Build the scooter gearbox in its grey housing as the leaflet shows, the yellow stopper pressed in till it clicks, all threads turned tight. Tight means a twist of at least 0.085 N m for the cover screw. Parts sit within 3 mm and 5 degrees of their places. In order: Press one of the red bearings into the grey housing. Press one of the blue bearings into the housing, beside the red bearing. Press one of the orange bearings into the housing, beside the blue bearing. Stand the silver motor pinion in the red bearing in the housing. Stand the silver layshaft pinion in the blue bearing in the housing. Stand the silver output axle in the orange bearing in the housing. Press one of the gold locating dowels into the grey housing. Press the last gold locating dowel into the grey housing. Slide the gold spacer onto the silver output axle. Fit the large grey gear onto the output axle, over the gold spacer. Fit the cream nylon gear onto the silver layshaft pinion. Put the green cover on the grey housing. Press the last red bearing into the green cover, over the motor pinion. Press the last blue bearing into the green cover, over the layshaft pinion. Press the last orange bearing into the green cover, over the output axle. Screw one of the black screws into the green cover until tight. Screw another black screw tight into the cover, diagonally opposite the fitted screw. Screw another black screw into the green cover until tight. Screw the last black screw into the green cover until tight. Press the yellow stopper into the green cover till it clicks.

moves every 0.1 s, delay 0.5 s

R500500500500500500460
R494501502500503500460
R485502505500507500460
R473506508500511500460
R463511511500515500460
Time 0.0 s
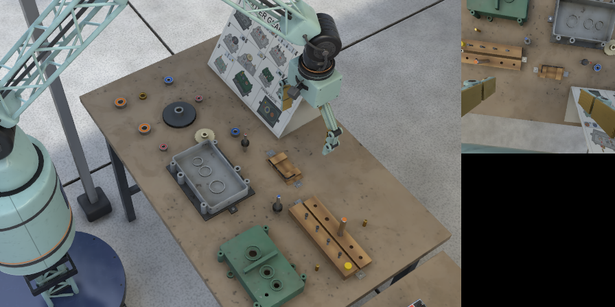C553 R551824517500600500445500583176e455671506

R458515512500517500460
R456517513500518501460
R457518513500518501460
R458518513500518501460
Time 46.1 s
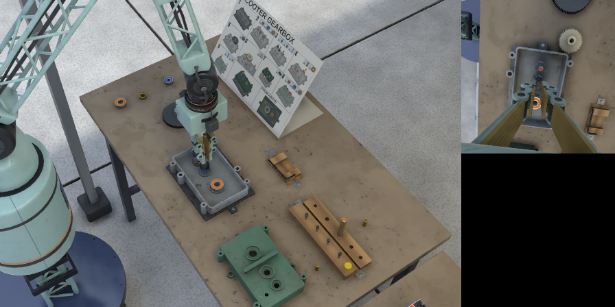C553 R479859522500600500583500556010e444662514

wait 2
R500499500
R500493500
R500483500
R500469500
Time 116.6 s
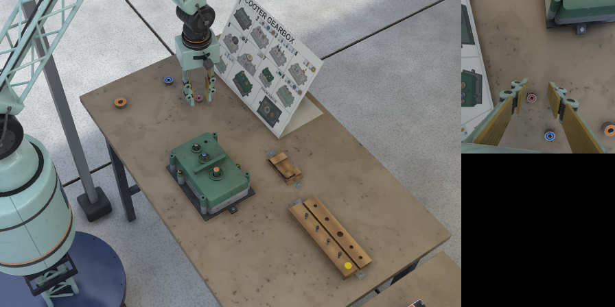C553 R473866588500600499406499465046e435673561

hold
hold
R500505500
R500510500
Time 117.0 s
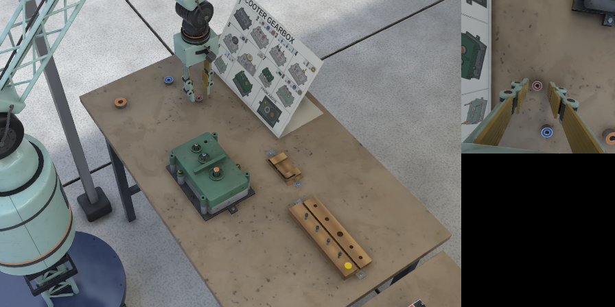C553 R471873600499600498416499445046e436680570

R500513500
R500511500
R500507500
R500504500
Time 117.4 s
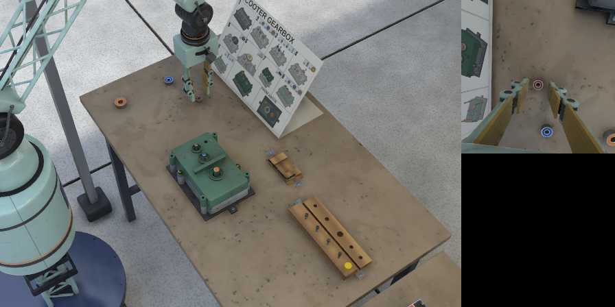C553 R471873600500600500417500445046e436680570

hold
hold
hold
R500500500500500500460
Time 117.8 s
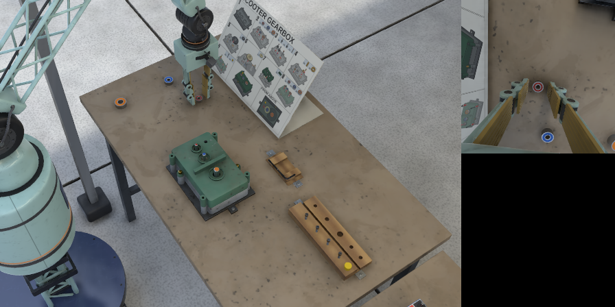C553 R471878600499600500417500445046e439683572

R500500500500500500460
R500500500500500500460
R500500500500500500462
hold
hold
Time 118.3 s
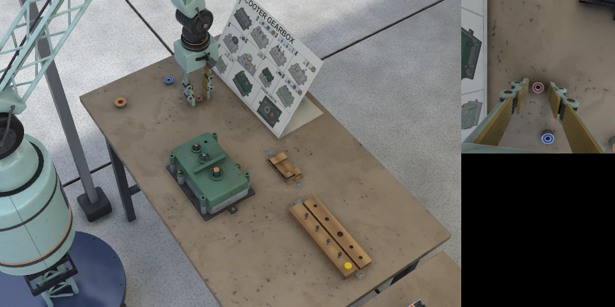C553 R471879600500600500417500445046e439684573

hold
hold
hold
hold
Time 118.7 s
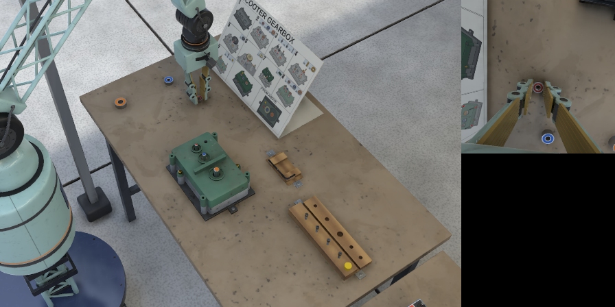C553 R471879600500600500417500445025e439684573

R500488499
R500475496
R500468479
R501471462
R501475450
R501479447
R502483446
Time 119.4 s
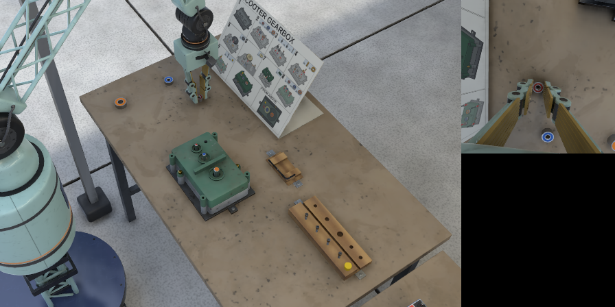C553 R471875600500600500417500445025e438683572

R502483446
R501483446
R501483445
R501484445
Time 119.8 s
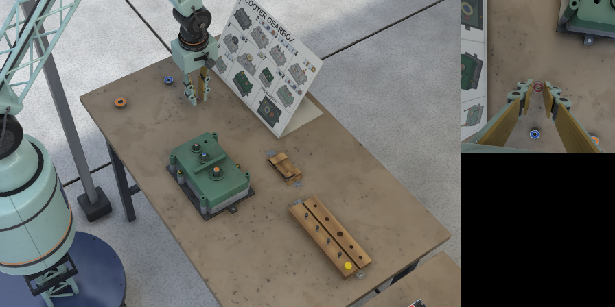C553 R471863584500600502417502445025e435671558

R501484446
R501486450
R501489456
R501495469
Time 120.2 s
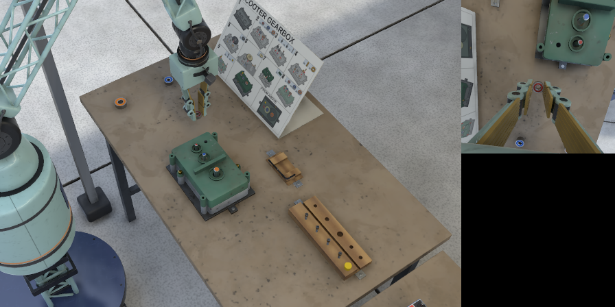C553 R472857564500600502417501445025e434663541

R500500481
R500502491
hold
hold
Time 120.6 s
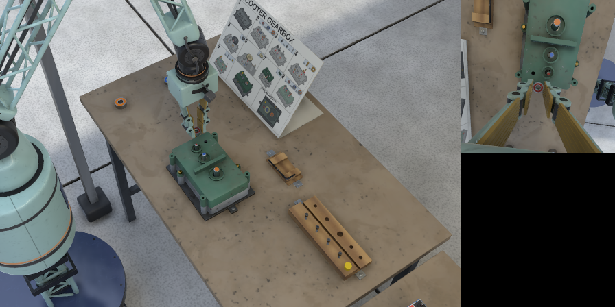C553 R472849539500600502417501445025e432656524

hold
hold
R501505501
R501509501
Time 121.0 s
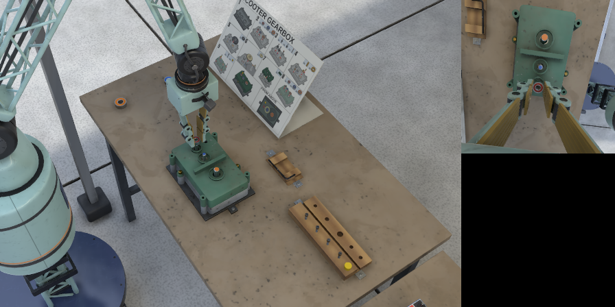C553 R472849531500600501417500445025e431655518

R501510501
R500509500
R500512500
R500516500
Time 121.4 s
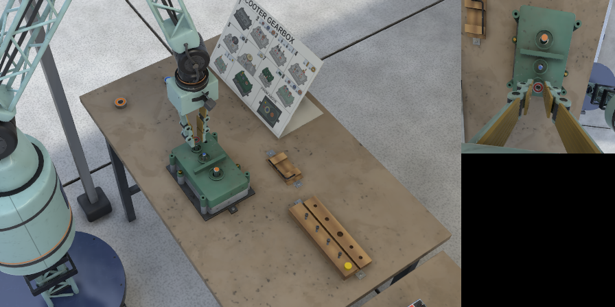C553 R472849531500600500417500445025e431655519

R499516500
R500516500
R500512500
hold
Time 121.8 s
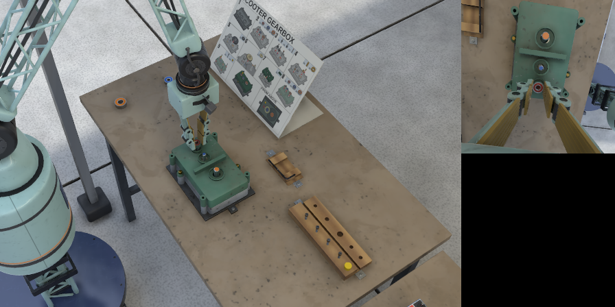C553 R473853532500600500417500445025e435657520

R500503500
R501500500500500500511
R501499500
hold
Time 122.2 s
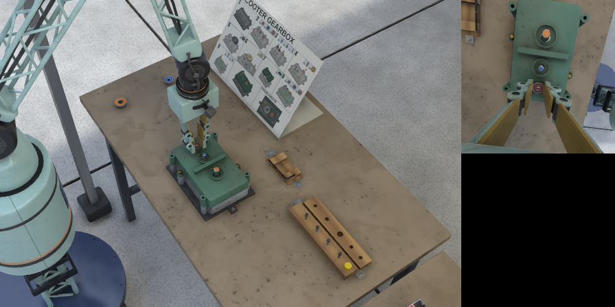C553 R472858532500600500417500445025e439660521

hold
R499498500
R499490500
R500482500
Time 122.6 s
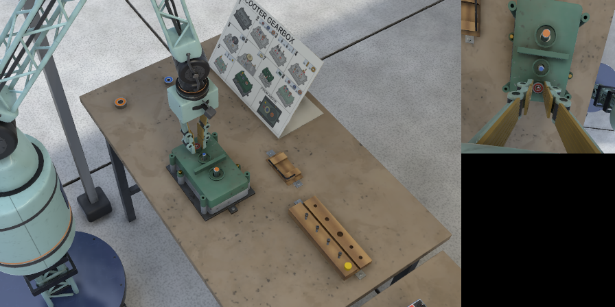C553 R472858532500600500417500445025e439660521

R500481500
R500486500
R500493500
R500497500
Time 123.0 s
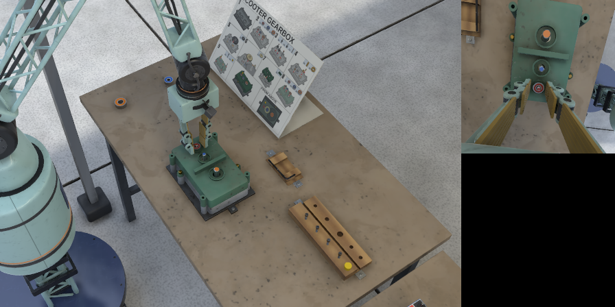C553 R473857532500600500417500445036e439660521

hold
R500500500500500500478
hold
hold
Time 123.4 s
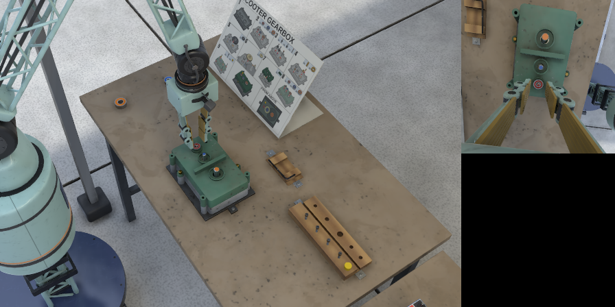C553 R472850532500600500417500445036e432655519

hold
hold
hold
R500501500
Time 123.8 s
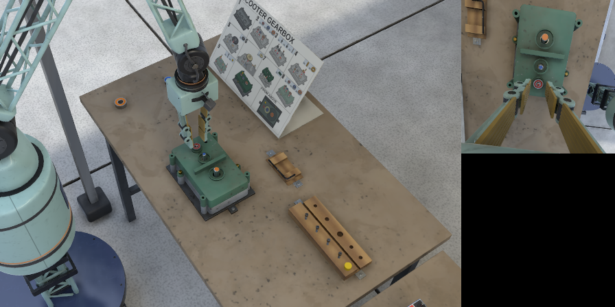C553 R472849532500600500417500445036e432655519

R500505500
R500510500
R501513500
R500513500
R499513500
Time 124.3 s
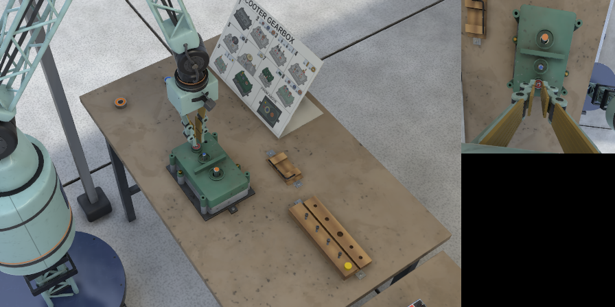C553 R472849532500600500417500445014e432655519

R499514500
R500512500
R499514500
R499515500
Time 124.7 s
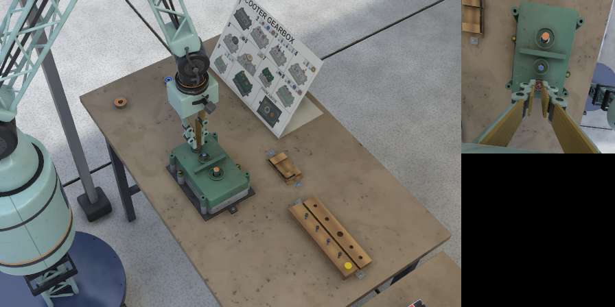C553 R473853532500600500417500445014e435657520

hold
hold
R499504500
R499492500
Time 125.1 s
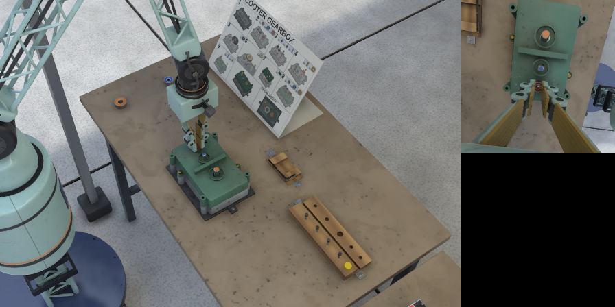C553 R472856532500600500417500445014e438660521

R499471500
R499455504500500500538
R494462519
R490481536
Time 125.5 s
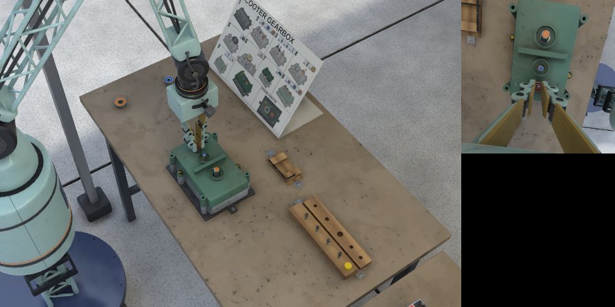C553 R472856532500600500417500445014e438659521

R487500546
R485511548
R485518549
R484518548
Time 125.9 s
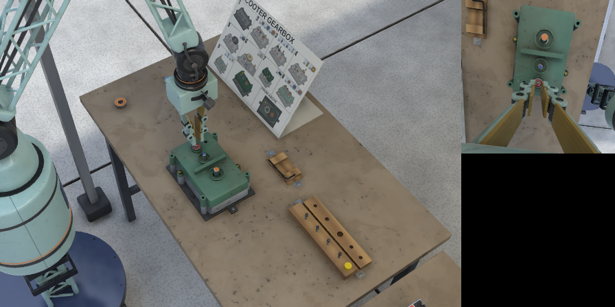C553 R472848532500600500417500445014e428653518

R485517548
R486518548
R485518549
R484518548
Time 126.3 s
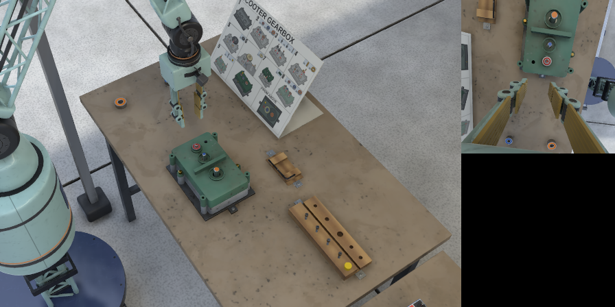C553 R467843549500600499417500445052e422652529

R485518548
R485518548
R485518549
R485519549
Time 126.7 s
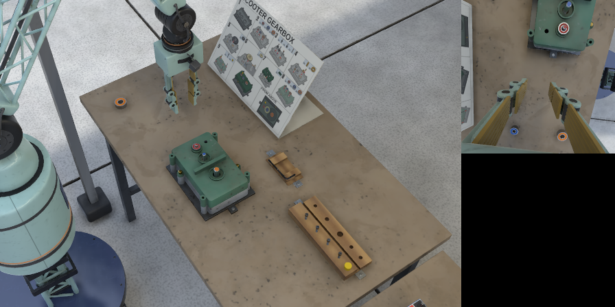C553 R461851570500600498416499445052e423657546

R485519549
R485519547
R486517542
R489516536
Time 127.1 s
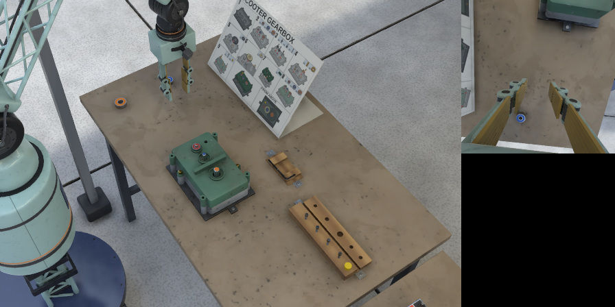C553 R454858590500600498416499445052e422664562

R492513525
R496509514
R498505505
R500502502502500500500
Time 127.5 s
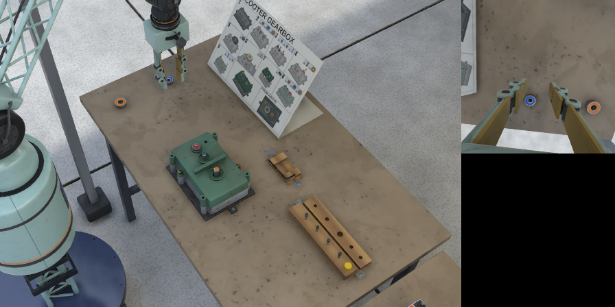C553 R449865608500600498417499445052e419673578

hold
hold
hold
R499506500
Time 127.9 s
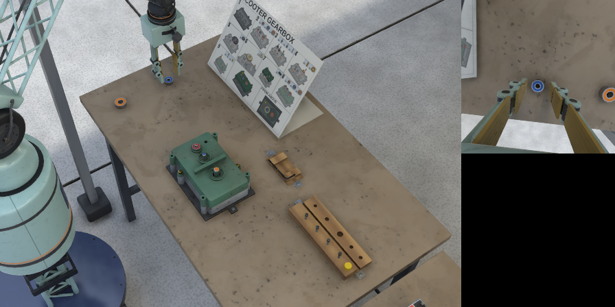C553 R444872621500600499417499445052e417678587

R499511500
R499513501
R499511500
R500508500
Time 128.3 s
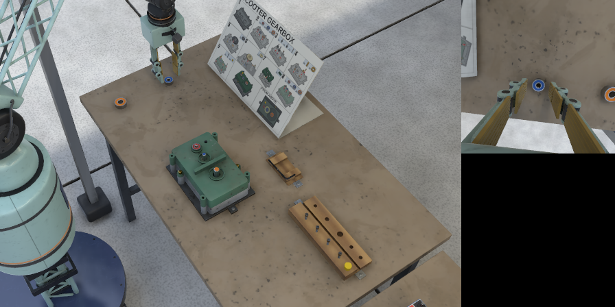C553 R444872622500600500417500445052e417679587

R500505500
R500501500
hold
hold
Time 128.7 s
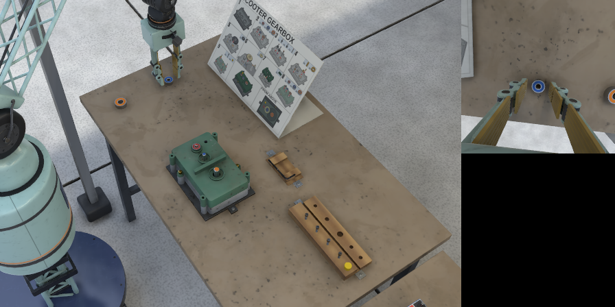C553 R444876622500600500417500445052e419681589

R500500500500500500460
R500500500500500500460
R500500500500500500460
R500500500500500500460
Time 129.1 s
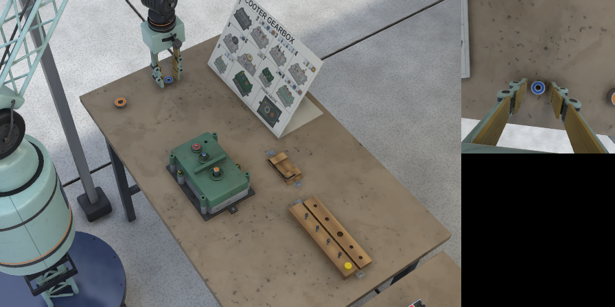C553 R444878622500600500417500445052e420683590

R500500500500500500464
hold
hold
hold
R500488499
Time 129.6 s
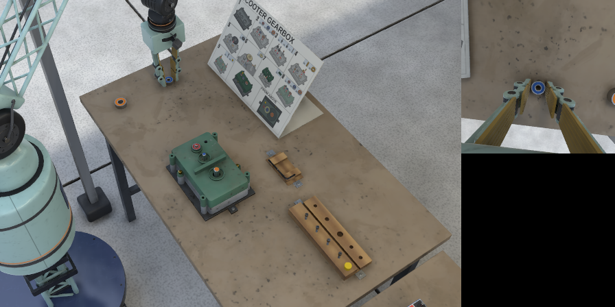C553 R444878622500600500417500445031e420683590

R501474496
R505462484
R511462471
R515470458
R517480451
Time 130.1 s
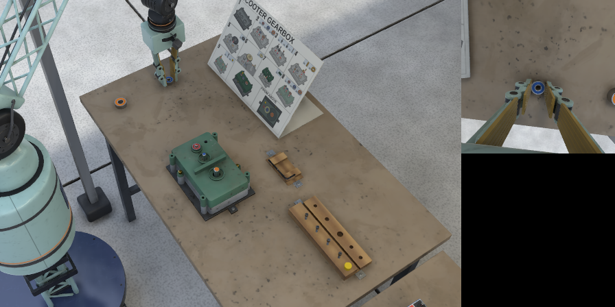C553 R444878622500600500417500445031e420683590

R519488448
R519490446
R519492446
R518492446
